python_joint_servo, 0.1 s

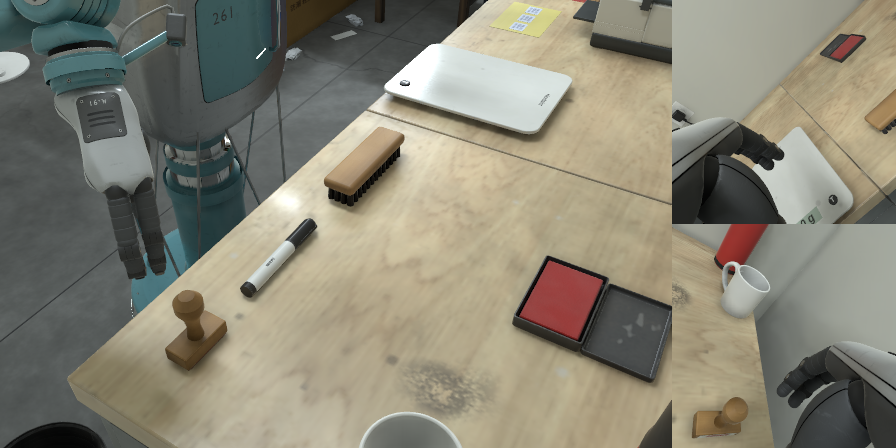R joints 70 89 -38 111 65 -89 57, 470 -522 141, 0 0 -100, 77 -64 0, 65, tips 15 7 125, 22 86 126, 4 86 126. L joints 136 22 -79 129 94 -100 107, 370 42 217, 0 0 -100, -100 0 0, 96, tips 15 12 123, 21 -106 124, 4 -106 125. Torso joints 212. Camera 859 -797 536, -41 63 -66, 85 53 -1
right.servo_j([1.218, 1.560, -0.665, 1.940, 1.130, -1.555, 1.003])
right.gripper.move(0.065)
right.move_thumb(0.015, 0.007, 0.125)
right.move_index(0.022, 0.086, 0.126)
right.move_middle(0.004, 0.086, 0.126)
left.servo_j([2.366, 0.385, -1.371, 2.248, 1.633, -1.745, 1.862])
left.gripper.move(0.096)
left.move_thumb(0.015, 0.012, 0.123)
left.move_index(0.021, -0.106, 0.124)
left.move_middle(0.004, -0.106, 0.125)
torso.move(0.212)

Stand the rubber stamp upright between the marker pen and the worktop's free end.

finish()
